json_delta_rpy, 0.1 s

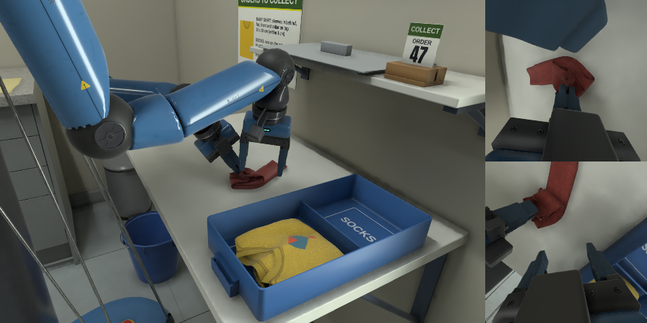R 459 -62 917, -2 17 -99, 91 -41 -9, 73. L 434 51 864, 54 8 -84, -83 -14 -54, 4. Base. Camera 222 -693 1257, 26 86 -44, 96 -29 1

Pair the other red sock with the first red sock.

{"right": {"position": {"x": 5.5, "y": 3.0, "z": -1.5}, "rotation": {"roll": 0.0, "pitch": -0.6, "yaw": 2.2}, "grip": 0.75}, "left": {"position": {"x": -0.6, "y": 0.4, "z": 1.0}, "rotation": {"roll": -0.4, "pitch": 0.4, "yaw": 0.0}, "grip": 0.03}}
